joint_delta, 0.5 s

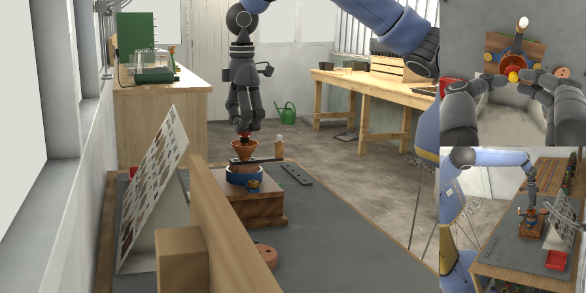R joints 129 20 -127 98 -64 33 74, 792 -91 235, 0 0 -100, 0 100 0, 17, tips 0 -20 158, 15 19 160, -15 19 160. Torso joints 593. Base. Camera 1203 888 487, -33 -91 -27, -94 34 -1

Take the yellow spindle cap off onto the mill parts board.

R499500500499501498500491t500504501i500494500m500495500 B500500500
